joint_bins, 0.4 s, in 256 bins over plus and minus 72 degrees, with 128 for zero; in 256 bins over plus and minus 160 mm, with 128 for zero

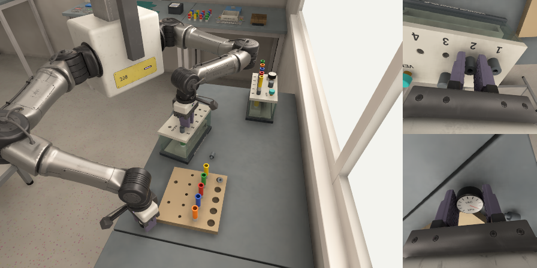R joints 97 52 -120 94 -87 66 -50, 541 -345 30, 0 0 -100, -100 -1 0, 39. L joints 88 16 -88 113 89 -92 -66, 398 -17 145, -1 0 -100, 29 -96 0, 18. Torso joints 321. Base. Camera 928 -518 739, -50 55 -67, 74 68 1

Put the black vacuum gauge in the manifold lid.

128 128 128 128 128 128 128 98 128 128 127 128 128 129 147 0 129 128 128 128
